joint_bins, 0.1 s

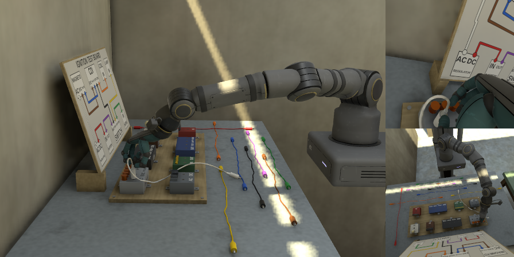R joints -42 78 -57 44 35 42 64, 700 197 78, 20 24 -95, 76 -65 0, 9, tips 14 24 91, 15 55 91, 5 36 62. Torso joints 522. Base. Camera 536 1273 470, 1 -97 -26, -100 -1 1

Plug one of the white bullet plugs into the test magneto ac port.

128 128 128 128 128 128 128 27 128 128 128 128 128 128 128 128 128 128 128 128 128
